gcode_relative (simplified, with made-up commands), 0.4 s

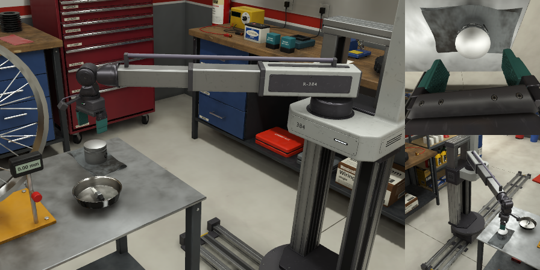R 677 -540 143, 0 0 -100, 17 -99 0, 94. Base. Camera 1321 762 775, -60 -67 -43, -75 66 3

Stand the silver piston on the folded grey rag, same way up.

M2
